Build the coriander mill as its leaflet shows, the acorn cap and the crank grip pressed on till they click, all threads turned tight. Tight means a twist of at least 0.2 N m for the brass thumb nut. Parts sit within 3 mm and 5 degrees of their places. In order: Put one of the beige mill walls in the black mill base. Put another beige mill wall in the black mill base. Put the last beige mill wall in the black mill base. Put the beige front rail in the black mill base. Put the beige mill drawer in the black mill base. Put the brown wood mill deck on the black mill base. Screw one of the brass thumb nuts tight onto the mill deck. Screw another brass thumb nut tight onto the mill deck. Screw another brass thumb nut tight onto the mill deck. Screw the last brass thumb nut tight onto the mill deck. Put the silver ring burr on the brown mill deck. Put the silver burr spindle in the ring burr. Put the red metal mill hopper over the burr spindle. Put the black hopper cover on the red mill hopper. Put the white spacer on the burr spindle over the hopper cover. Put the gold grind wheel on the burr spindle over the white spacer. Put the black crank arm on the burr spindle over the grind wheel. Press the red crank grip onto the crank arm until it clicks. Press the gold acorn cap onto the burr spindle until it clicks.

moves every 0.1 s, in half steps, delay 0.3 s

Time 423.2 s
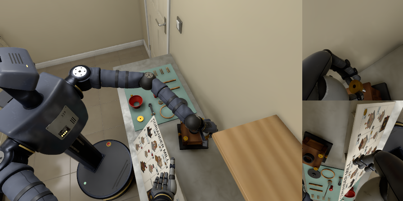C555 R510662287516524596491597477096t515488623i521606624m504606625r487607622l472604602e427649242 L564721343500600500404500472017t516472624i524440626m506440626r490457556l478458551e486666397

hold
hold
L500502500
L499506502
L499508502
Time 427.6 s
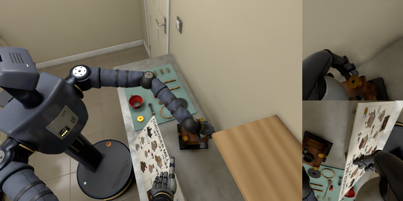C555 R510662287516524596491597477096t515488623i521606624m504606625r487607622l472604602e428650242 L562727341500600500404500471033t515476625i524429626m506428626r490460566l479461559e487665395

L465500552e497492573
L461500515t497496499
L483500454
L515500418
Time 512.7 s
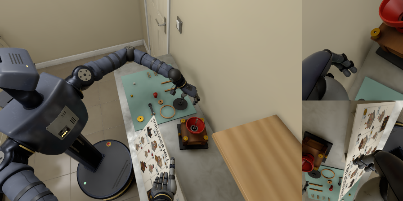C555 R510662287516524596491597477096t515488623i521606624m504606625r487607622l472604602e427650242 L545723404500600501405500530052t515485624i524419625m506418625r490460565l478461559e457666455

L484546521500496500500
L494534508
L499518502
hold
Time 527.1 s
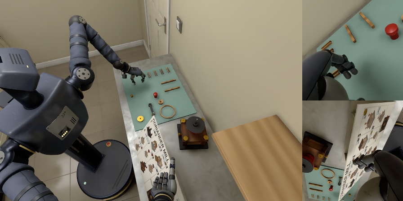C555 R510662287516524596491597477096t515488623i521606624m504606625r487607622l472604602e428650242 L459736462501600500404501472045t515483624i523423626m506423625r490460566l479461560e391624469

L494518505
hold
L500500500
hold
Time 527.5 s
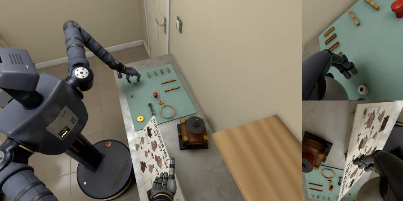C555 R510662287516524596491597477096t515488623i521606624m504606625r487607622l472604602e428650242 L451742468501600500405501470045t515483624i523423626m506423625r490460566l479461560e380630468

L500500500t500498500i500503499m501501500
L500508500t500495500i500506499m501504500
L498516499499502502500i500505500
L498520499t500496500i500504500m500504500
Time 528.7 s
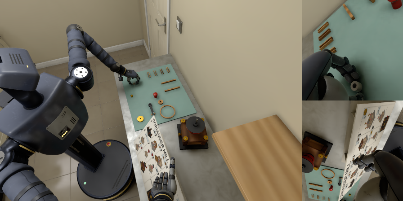C555 R510662287516524596491597477096t515488623i521606624m504606625r487607622l472604602e427650242 L451749468500600500404500471026t515474624i523434625m507433625r490460566l479461560e381636470

Lt499496500i500504500m500504500
Lt500496500i500504500m500504500
Lt500495500i500504500m500504500
Lt501500500i500505500m500504500
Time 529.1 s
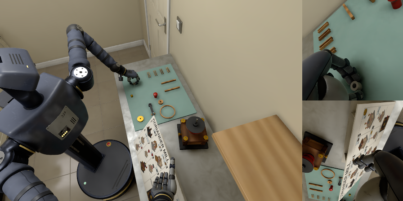C555 R510662287516524596491597477096t515488623i521606624m504606625r487607622l472604602e427650242 L451749468500600500404500471016t515469624i523439625m507438625r490460566l479461560e381636470

Lt500497499i500501500m500501500
Lt501493498i499502499m499502499r500500498l500500498
Lt501487496i499503498m499503498r500500497
Li499504498l501500497
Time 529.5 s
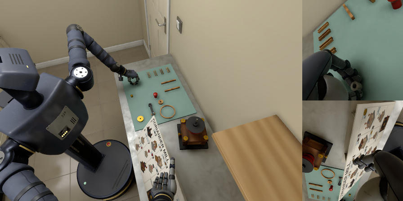C555 R510662287516524596491597477096t515488623i521606624m504606625r487607622l472604602e427650242 L451749468500600500404500471012t515468625i524442626m507441625r490460566l479461560e381636470

Lt501488497i499506498m500505498r500500497l501499497
Lt501490497i499507498r500500497
Ll501500498
Lr500500497l500500498
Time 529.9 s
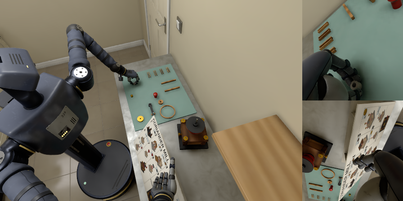C555 R510662287516524596491597477096t515488623i521606624m504606625r487607622l472604602e427650242 L451749468500600500404500471009t515465624i524441625m506441625r490460564l479461557e381636470

hold
Lt500490497r500500497l500500498
hold
L500486500r500499498l500499498
L501468498
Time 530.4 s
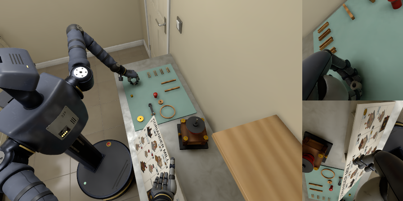C555 R510662287516524596491597477096t515488623i521606624m504606625r487607622l472604602e427650242 L451749468500600500404500471009t515465624i524442625m506441625r490460560l479460554e381636470

L517454481
L539446457500502500500t501490497m500505498r499499499l500499499
L557442436500504500500
L570442423500506500500
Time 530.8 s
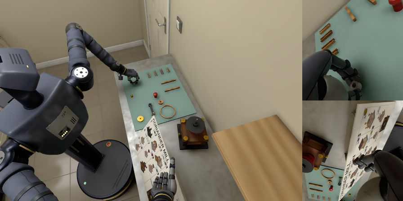C555 R510662287516524596491597477096t515488623i521606624m504606625r487607622l472604602e428650242 L451746468500600500404500471009t515465624i524442625m506441625r490459558l479459552e381633469

L575446416500506500500r500499499
L576448415500506500500
L576450412500506500500
L577450413498506499500
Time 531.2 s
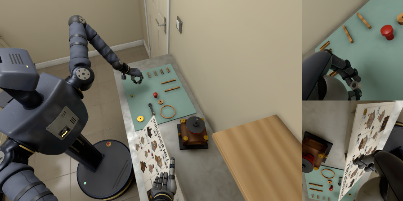C555 R510662287516524596491597477096t515488623i521606624m504606625r487607622l472604602e427650242 L462733455500600500404500473009t515465624i524442625m506441625r490458557l478458551e393622469

L579450414498508499500
L579452414501508498500
L578454411501506498500
L580454413498506499500
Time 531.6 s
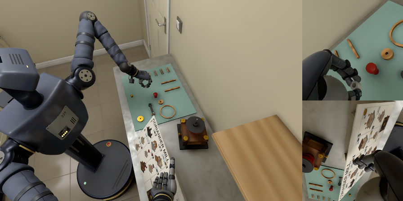C555 R510662287516524596491597477096t515488623i521606624m504606625r487607622l472604602e427650242 L479722436499600500403499478009t515465624i524442625m506441625r490458556l478458551e410619469

L580454413498506499500
L581454411501506498500
L580456410501506498500
L578458411498506499500
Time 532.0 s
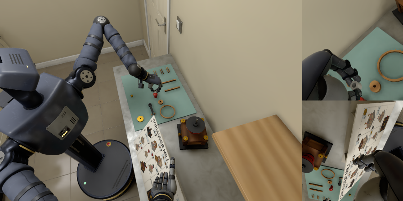C555 R510662287516524596491597477096t515488623i521606624m504606625r487607622l472604602e427650242 L496712417499600500402499483009t515465624i524442625m506441625r490458556l478458551e426628469

L578460411498506499500e602626427
L580462410501506498500e603602405
L581464408501506498500e598568396
L579464407501506498500
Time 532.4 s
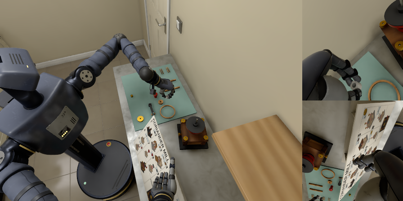C555 R510662287516524596491597477096t515488623i521606624m504606625r487607622l472604602e427650242 L514702397499600500401499487009t515465624i524442625m506441625r490458556l478458551e447656464

L581466408501506498500
L581470408501508498500
L572480419500506497500
L558492434500504497500
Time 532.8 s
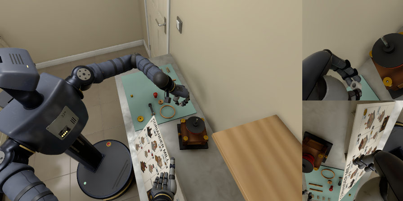C555 R510662287516524596491597477096t515488623i521606624m504606625r487607622l472604602e427650242 L531694378499600500400499492009t515465624i524442625m506441625r490458556l478458551e468672442

L537508458t502490497i498507497
L519520482
L507520498
hold
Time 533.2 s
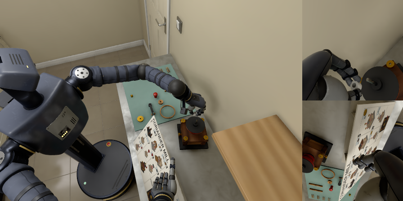C555 R510662286516524596491597477096t515488623i521606624m504606625r487607622l472604602e427650242 L547689360499600501400499497009t515465624i524442625m506441625r490458556l478458551e480672420

hold
hold
hold
L497504500500500497500
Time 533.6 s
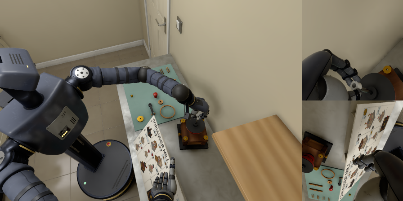C555 R510662287516524596491597477096t515488623i521606624m504606625r487607622l472604602e427650242 L550692357500600501400500497009t515466624i523442625m506441625r490458556l478458551e481673417

L494508501501502496500
L494510501502500494500
L497510498501500496500
L498510499
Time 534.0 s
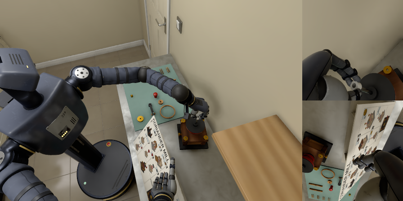C555 R510662287516524596491597477096t515488623i521606624m504606625r487607622l472604602e428650242 L549693357501600501400501497009t515466624i523442625m506441625r490458556l478458551e481674418

L500510500
L500512500
L500510500
hold
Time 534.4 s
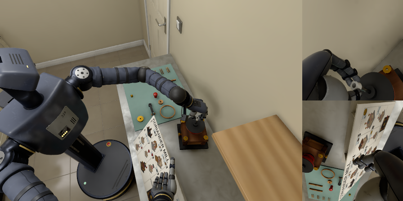C555 R510662287516524596491597477096t515488623i521606624m504606625r487607622l472604602e428650242 L549695357503600501400503497009t515466624i523442625m506441625r490458556l478458551e480675419

hold
L500500500
L500512500
L500528500
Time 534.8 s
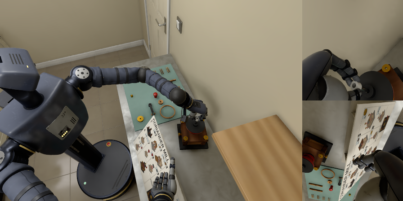C555 R510662287516524596491597477096t515488623i521606624m504606625r487607622l472604602e428650242 L549697357503600501400503497009t515466624i523442625m506441625r490458556l478458551e479676419

L500538500502500501500e495508504
L500540500e495508504
L500530500
L497522500
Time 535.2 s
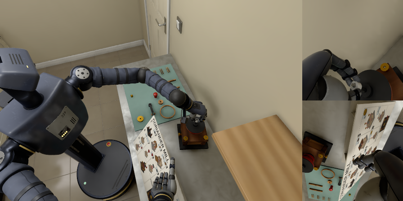C555 R510662287516524596491597477096t515488623i521606624m504606625r487607622l472604602e427650242 L549701357503600502400503497009t515466624i523442625m506441625r490458556l478458551e479677419

L499510502
L500502500
L500500500
hold
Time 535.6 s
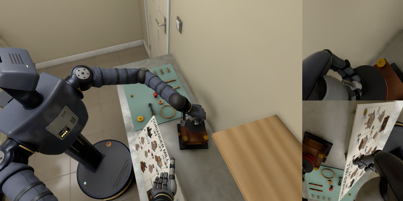C555 R510662287516524596491597477096t515488623i521606624m504606625r487607622l472604602e427650242 L549707357503600502400503497009t515466624i523442625m506441625r490458556l478458551e478679420

Lt501493498i499505499m500504498
Lt500497499i500502499m500501499
Lt500501500i500499500m500499500
Lt500502500i500498500m500498500
Lt500503500i500497500m500497500
Lt500504500i500496500m500495500
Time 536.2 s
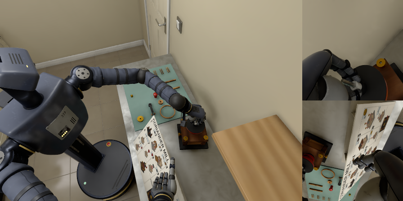C555 R510662287516524596491597477096t515488623i521606624m504606625r487607622l472604602e427650242 L549707357503600502400503497010t515466624i524442625m506441625r490458556l478458551e478679420

Lt500511500i500487500m500487500r500500503l501502502
L500498500t500519500i500480500m500481500r500501504l501503503
Lt500524500i500475500m500476500r500500505l500501504
Lr500500504l500501503
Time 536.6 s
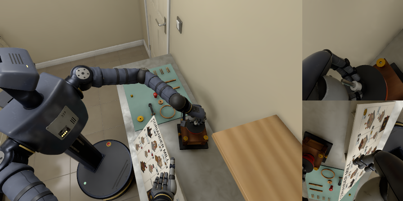C555 R510662287516524596491597477096t515488623i521606624m504606625r487607622l472604602e427650242 L549707357503600502400503497018t515470624i524438625m506437625r490458556l478458551e478679420

Lr500500504l500500502
Lm500497500l500500502
Ll500500502
Lr500500502
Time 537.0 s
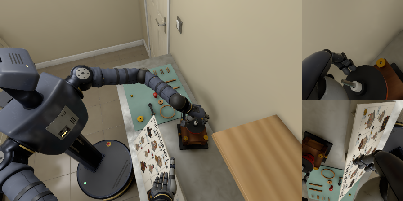C555 R510662287516524596491597477096t515488623i521606624m504606625r487607622l472604602e427650242 L549707357503600502400503497066t515494624i524412625m506412625r490458562l478461555e478679420

Ll501500502
Lr500501501
L500496500r500501501l501500502
L498476499
L494454501500502500500r500501501l500500501
L480428507500508500500
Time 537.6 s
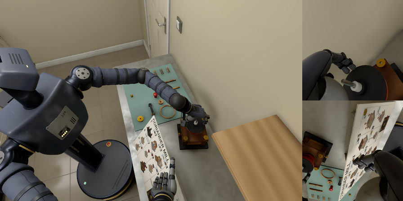C555 R510662287516524596491597477096t515488623i521606624m504606625r487607622l472604602e427650242 L549707357503600502400503497070t515496624i524411625m506411625r490459565l479461559e478679420

L461416515500518500500
L430434529499532502500
L401466540500544503500e458480594
L390500544500550503500
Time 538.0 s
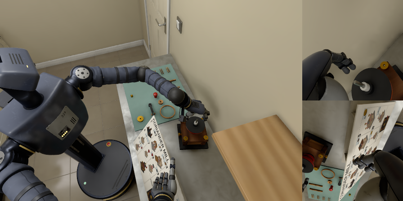C555 R510662286516524596491597477096t515488623i521606624m504606625r487607622l472604602e427650242 L546695358503600502400503502070t515496624i524411625m506411625r490460566l479461560e479676421

L389526543500550503500
L390542541500550503500
L394552539499548504500
L398560537499546504500
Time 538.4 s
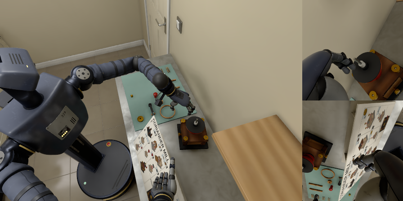C555 R510662287516524596491597477096t515488623i521606624m504606625r487607622l472604602e428650242 L525690366503600501406503534070t515496624i524411625m506411625r490460566l479461560e470672439

L401566537499546504500
L403570537500544503500
L406574536499542502500
L409580533498540503500e455424513
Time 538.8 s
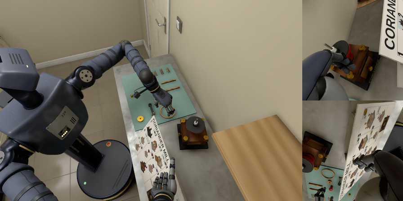C555 R510662287516524596491597477096t515488623i521606624m504606625r487607622l472604602e428650242 L503702375502600501424501565070t515496624i524411625m506411625r490460566l479461560e451661461

L413584534499540504500
L420588532500538503500
L427590529499532502500
L444582523500524500500
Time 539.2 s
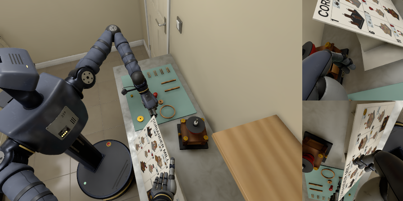C555 R510662287516524596491597477096t515488623i521606624m504606625r487607622l472604602e427650242 L482718382501600500448500585070t515496624i524411625m506411625r490460566l479461560e437640468

L463570515502516501500
L481552505502508501500
L492534501
L499516502500500500500
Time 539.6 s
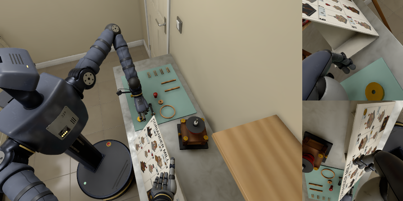C555 R510662287516524596491597477096t515488623i521606624m504606625r487607622l472604602e427650242 L468736388501600500468500595070t515496624i524411625m506411625r490460566l479461560e437638468

L500504500
hold
hold
L498510499499502502500t500495500i500505500m500504500
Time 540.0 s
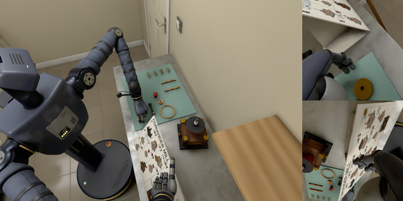C555 R510662287516524596491597477096t515488623i521606624m504606625r487607622l472604602e428650242 L467743389501600500470500595070t515496624i524411625m506411625r490460566l479461560e439643468

L498520499i500506500m500505500
L497522500t500495500m500505500
L500520500t500495500i500505500m500505500
L500518500t500495500i500505500m500505500
L500512500i500505500m500505500
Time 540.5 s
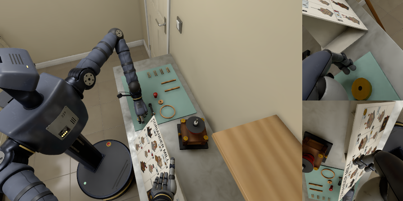C555 R510662287516524596491597477096t515488623i521606624m504606625r487607622l472604602e427650242 L467745388500600500471500596063t515492624i524415625m506414625r490460566l479461560e439645468

L500506500t500496500i500505500m500505500
Lt500496500i500505500m500505500
Lt500496500i500505500m500505500
Lt500496500i500505500m500505500
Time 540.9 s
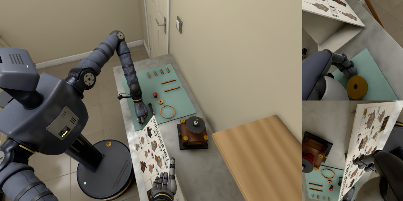C555 R510662287516524596491597477096t515488623i521606624m504606625r487607622l472604602e427650242 L467749388500600500471500596052t515487624i524421625m506419625r490460566l479461560e440648467

Lt500496500i500505500m500505500
Lt500495500i500504500m500505500
Li501500500m500505500
Lt500495500i500499500m500505500
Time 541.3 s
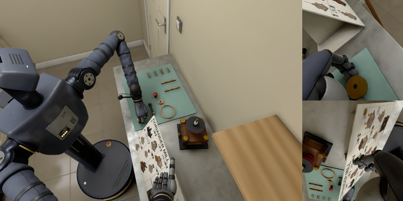C555 R510662287516524596491597477096t515488623i521606624m504606625r487607622l472604602e427650242 L466749389500600500471500596044t515484624i524426625m506425625r490460566l479461560e440648467

Li500502499m500502499
Lt501488498i499506499m500505498r500500498l500500498
Lt502482496i499509498m500508497r500500497
Lt502484497i499507499m500507498l501500497
L501498498i499507499r500500497l501499497
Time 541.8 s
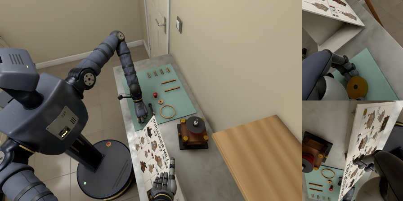C555 R510662287516524596491597477096t515488623i521606624m504606625r487607622l472604602e427650242 L467749388500600500471500596038t515482625i524428625m506429626r490460566l479461560e440648467

L501482498t501484497i499508499m500507498r500500497
L505462496r500500497l501500498
L527440488500494500500i499508498r500500497l500500498
L551426479500490500500t501483496m500508497l500500498
